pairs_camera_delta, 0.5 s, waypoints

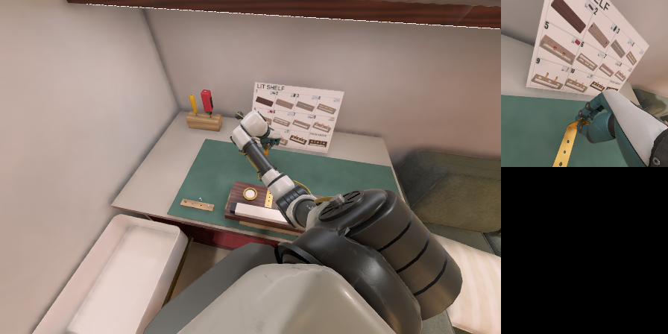R 75 -94 829, -1 64 77, 70 -55 46, 0, tips 15 39 124, 25 51 126, 5 52 125, -10 41 56, -22 41 51. Base. Head -38 52. Camera 711, 0 -61 -79

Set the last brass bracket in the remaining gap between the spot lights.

position x=+61 y=-28 z=-23 rotation rx=-2.4 ry=-20.1 rz=-23.6 thumb thumb_x=+2 thumb_y=+22 thumb_z=-9 index index_x=-4 index_y=-11 index_z=-5 middle middle_x=+0 middle_y=-9 middle_z=-5 ring ring_x=+0 ring_y=+1 ring_z=-1 little little_x=+1 little_y=-1 little_z=+1 | base forward=+0 left=+0 turn_left=+0.0 | head pan=+0.1 tilt=+0.0
